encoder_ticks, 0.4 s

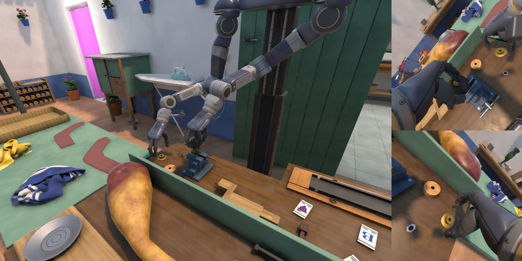R joints 52 15 -36 68 29 -48 -34, 507 -326 58, 0 0 -100, 99 12 0, 81, tips 16 -2 125, 24 93 126, 6 96 125, -10 40 66, -21 39 59. L joints -86 51 88 72 -45 -43 -11, 474 -122 153, 0 0 -100, -94 33 0, 52, tips 15 -13 124, 24 -80 125, 6 -80 126, -10 -42 56, -22 -41 51. Torso joints 771. Base. Camera 996 284 555, -70 -55 -46, -60 80 -4
2635,2214,1638,2827,2374,1507,1664,81,16,-2,125,24,93,126,6,96,125,-10,40,66,-21,39,59,1067,2629,3053,2865,1535,1556,1918,52,15,-13,124,24,-80,125,6,-80,126,-10,-42,56,-22,-41,51,771,0,0,2048

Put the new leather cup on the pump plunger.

2587,2278,1600,2773,2492,1466,1523,71,15,4,125,24,88,126,6,91,125,-10,40,66,-21,39,59,1061,2650,3057,2888,1525,1537,1904,37,16,-25,123,23,-74,125,6,-73,124,-10,-43,56,-22,-42,51,769,0,0,2048
